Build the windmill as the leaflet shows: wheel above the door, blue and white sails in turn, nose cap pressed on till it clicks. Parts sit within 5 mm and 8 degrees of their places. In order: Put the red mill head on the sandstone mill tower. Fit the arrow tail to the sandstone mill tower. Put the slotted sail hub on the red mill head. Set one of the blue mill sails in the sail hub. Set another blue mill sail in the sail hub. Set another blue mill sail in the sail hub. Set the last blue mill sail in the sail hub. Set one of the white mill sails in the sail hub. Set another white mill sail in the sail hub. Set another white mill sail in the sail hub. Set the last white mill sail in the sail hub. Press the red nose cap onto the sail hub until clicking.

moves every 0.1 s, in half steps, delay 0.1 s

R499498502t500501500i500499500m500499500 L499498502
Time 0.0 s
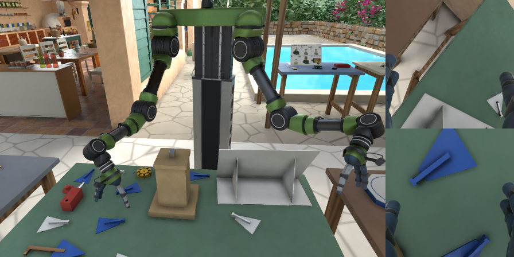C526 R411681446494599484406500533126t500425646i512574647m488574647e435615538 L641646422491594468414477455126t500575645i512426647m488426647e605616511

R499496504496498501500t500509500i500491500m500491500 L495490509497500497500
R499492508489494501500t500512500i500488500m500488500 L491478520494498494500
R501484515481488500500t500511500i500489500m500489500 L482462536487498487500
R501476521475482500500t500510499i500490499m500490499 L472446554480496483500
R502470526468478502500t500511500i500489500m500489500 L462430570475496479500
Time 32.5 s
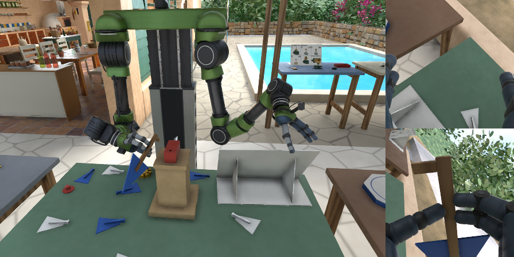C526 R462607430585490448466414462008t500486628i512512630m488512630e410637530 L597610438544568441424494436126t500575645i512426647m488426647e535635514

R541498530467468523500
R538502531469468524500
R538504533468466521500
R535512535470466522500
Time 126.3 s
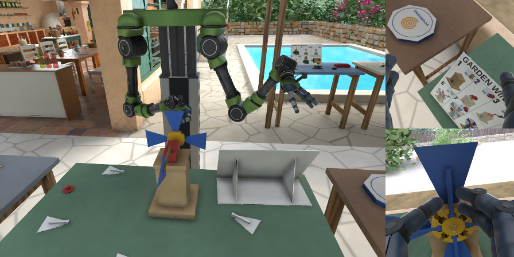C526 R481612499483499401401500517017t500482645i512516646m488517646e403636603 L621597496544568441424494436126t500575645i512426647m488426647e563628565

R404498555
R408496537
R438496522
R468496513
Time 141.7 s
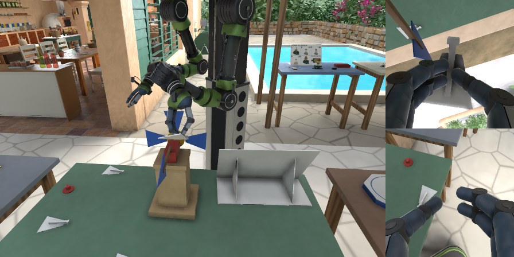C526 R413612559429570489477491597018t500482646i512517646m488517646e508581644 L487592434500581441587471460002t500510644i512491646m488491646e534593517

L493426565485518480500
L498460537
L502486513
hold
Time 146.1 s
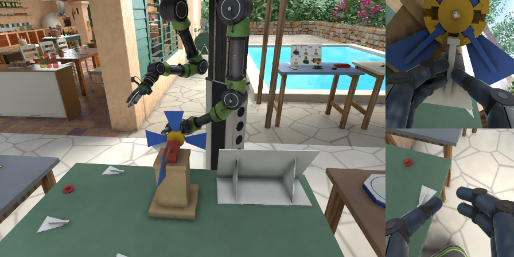C526 R413612559429570490478491597018t500482646i512517646m488517646e507581644 L469640499486509401429430504002t500510644i512491646m488491646e548593522

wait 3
R501500498
R501500496
hold
hold
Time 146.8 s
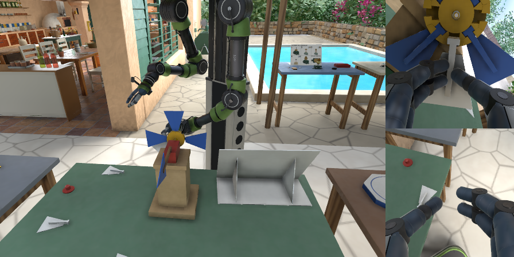C526 R413612559429570490478491597018t500482646i512517646m488517646e507581644 L469640499486510402429430504002t500510644i512491646m488491646e549593521

hold
L498498493504498501500
L496496486508496501500
L495498482508496501500
L497498484
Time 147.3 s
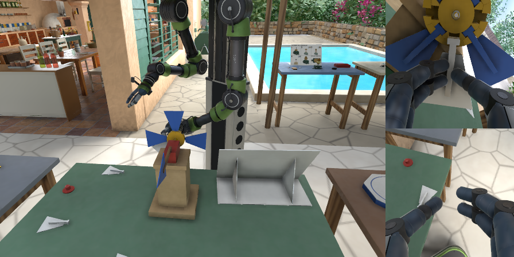C526 R413612558429570490478491597018t500482646i512517646m488517646e507581644 L469640498486511402429430502002t500510644i512491646m488491646e549593521

L499500489
L501498492
hold
L501498496
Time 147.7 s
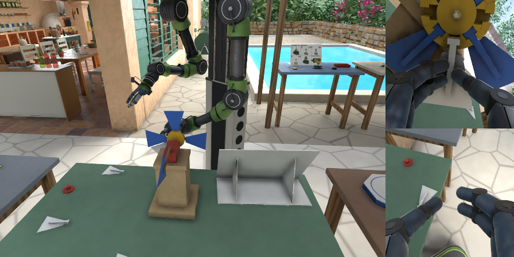C526 R413612558429570490478491597018t500482646i512517646m488517646e507581644 L468640496488513402429430499002t500510644i512491646m488491646e550593521

L501498498500498500500
L501498496497496501500
L499500496493492502500
L498502493491490501500
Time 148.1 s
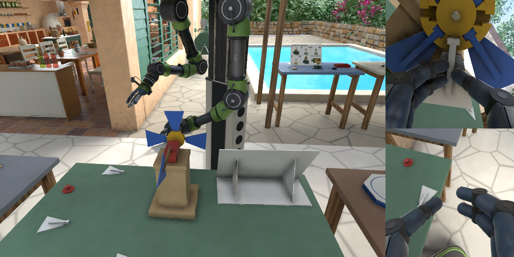C526 R413612558429570490478491597018t500482646i512517646m488517646e507581644 L468640495488513402429430499002t500510644i512491646m488491646e550593521

L498502493489490501500
L496502492491490501500
L497500495
hold
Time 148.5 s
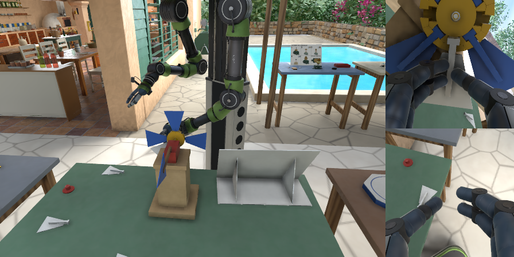C526 R413612558429570490478491597018t500482646i512517646m488517646e507581644 L468640494493508401429429499002t500510644i512491646m488491646e545594523

hold
hold
hold
hold
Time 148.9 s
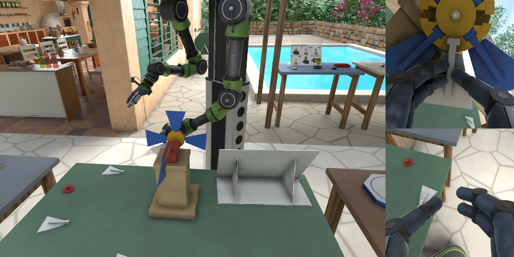C526 R413612558429570490478491597018t500482646i512517646m488517646e507581644 L468640494495507400430429499002t500510644i512491646m488491646e544594524

L503500499
L503502499
hold
hold
hold
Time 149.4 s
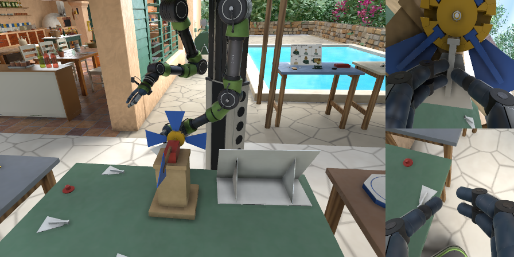C526 R413612558429570490478491597018t500482646i512517646m488517646e507581644 L468641493495507400430429499002t500510644i512491646m488491646e544594524

L501498496
L501498492
L499500489
L499500489
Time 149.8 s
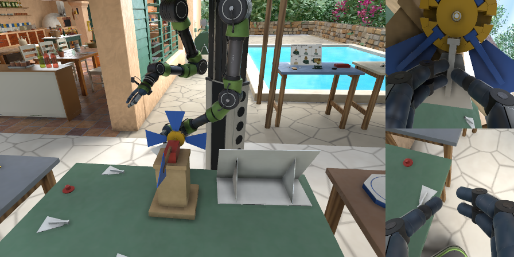C526 R413612558429570490478491597018t500482646i512517646m488517646e507581644 L468640493495507400430429499002t500510644i512491646m488491646e544594524

L499500491t500484493i500517491m500517491
L501498492
hold
hold
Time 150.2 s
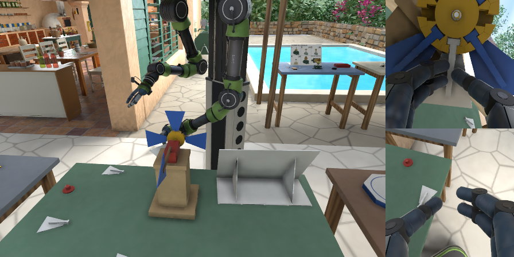C526 R413612558429570490478491597018t500482646i512517646m488517646e507581644 L468640491495507400430429499002t500510645i512491646m488491646e544594524

L501500498
hold
hold
R490494505499506497500 Lt500487494i500512494m500513494
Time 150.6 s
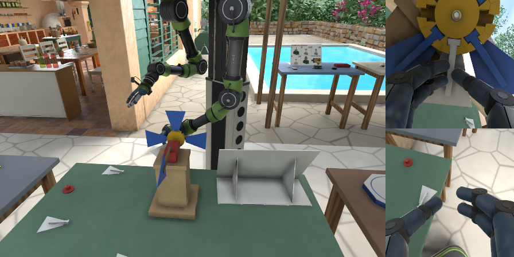C526 R413612558429570490478491597018t500482646i512517646m488517646e507581644 L468640491495507400430429499002t500510645i512491646m488491646e544594524

R475488511495512496500 L502500501t500496498i500504498m500504498
R458480520494520494500 Lt500501500i500499500m500499500
R445474528492526491500 L501498503t500502500i500498500m500498500
R438468535490532491500 L501498503t500503500i500497500m500497500
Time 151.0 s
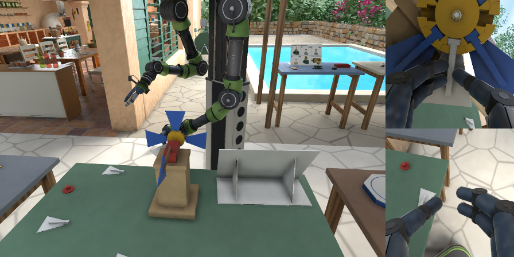C526 R409611561430572493484494599018t500482646i512517646m488517646e507582641 L468641491495507400430429499005t500512645i512490646m488490646e544594524

R437462538489534490500 L500498506t500504500i500496500m500496500
R443460540489534490500 L501498515t500505500i500495500m500495500
R444460543489534488500 L501498530
R443460545489534490500 L494494563506498502500
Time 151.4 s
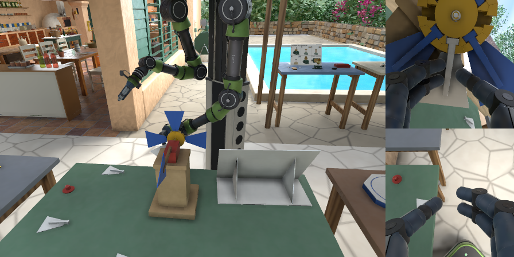C526 R399605567434575501502501600018t500482646i512517646m488517646e505586631 L468640492495507400430429499014t500517645i512485646m488485646e544594524

R441460546489534490500 L483490591512494502500
R436462548488534492500 L463484595524490504500m500499500
R430464553488534492500 L445482577534486505500
R429466557488534492500 L433480552542484507500
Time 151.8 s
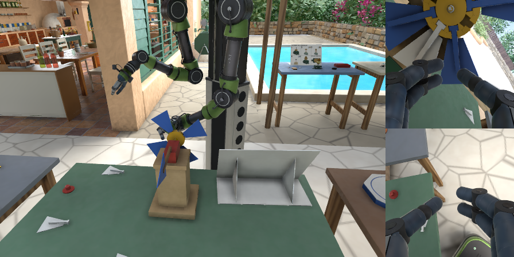C526 R389599574440579508521507597018t500482646i512517646m488517646e499590622 L464639505498514401431428491017t500518645i512484646m488483646e539593527

R432468560488534492500 L426480533543484510500
R438470560488534492500 L424480521545486510500
R447474560486532491500 L421480516545486510500i500499500
R459478554488528492500 L422480514547486511500
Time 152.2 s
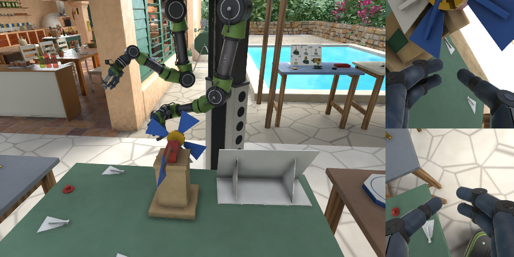C526 R377594584446583513540512591018t500482646i512517646m488517646e488593614 L452637511505538408436430468018t500518645i512484646m488483646e531592531

R470482547490522492500 L424480515545486510500
R484486530493514496500 L424480515545486510500
R494492517497508497500 L423478517545488510500
R501496504 L422478514545488510500
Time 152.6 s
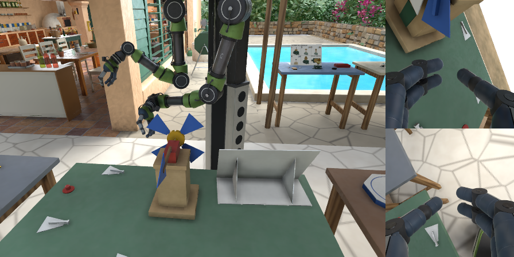C526 R372592591451586513551516585018t500482646i512517646m488517646e480593611 L439634514509560421444437446018t500518645i512483646m488483646e522590534

L422480514544488512500
L422480514544486512500
L422480514545486510500
L422480514545486510500
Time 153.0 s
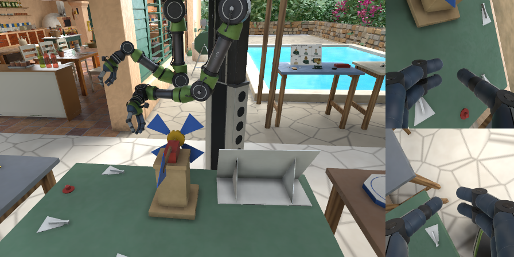C526 R372592591452586514552515584018t500482646i512517646m488517646e479594611 L426632516510578439452450428018t500518645i512483646m488483646e511587535

L422480512547486511500
L422480512547486511500
L424480513547488511500
L422480514545488510500
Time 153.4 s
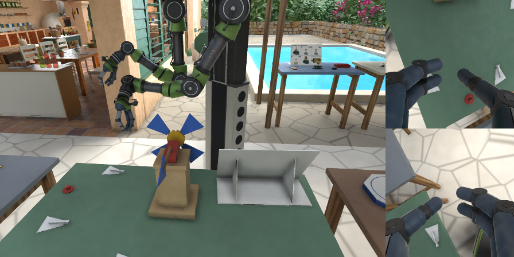C526 R372592591452586514552515584018t500482646i512517646m488517646e479594611 L413629519509592462461468414018t500518645i512483646m488483646e500582535

L422480512545486510500
L422478512545486510500
L427476512544486512500
L436476510539488511500
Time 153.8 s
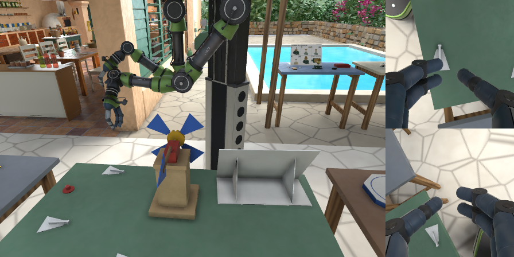C526 R372592591452586514552515584018t500482646i512517646m488517646e479594611 L400627522506599486469489405018t500518645i512483646m488483646e489575533

L449478507533490509500
L467482504521492507500
hold
hold
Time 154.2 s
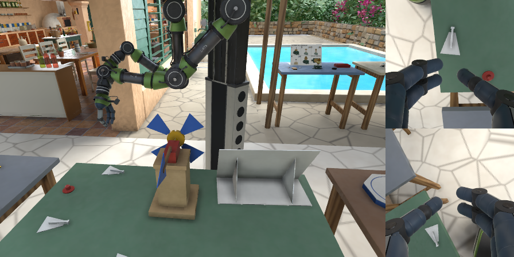C526 R372592591452586514552515584018t500482646i512517646m488517646e480594611 L391624523501600503475503403018t500518645i512483646m488483646e481569530

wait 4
R504498499 L504498499
hold
hold
hold
L504500499
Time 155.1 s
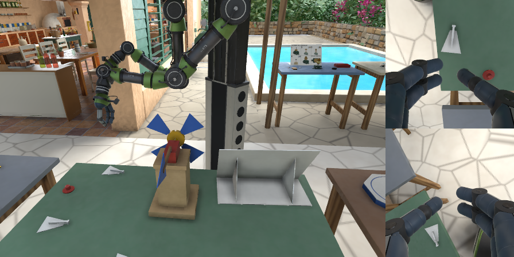C526 R372592591452586514552515584018t500482646i512517646m488517646e480594611 L391623523501600504476504403018t500518645i512483646m488483646e481569530

R504502499 L504504499
R504512499e498514499 L504512499e498512499
R504524499e498528499 L504524501e498524499
R503538499e496542499 L504538501e498540499
R503548499e498550499 L502548501e496546499
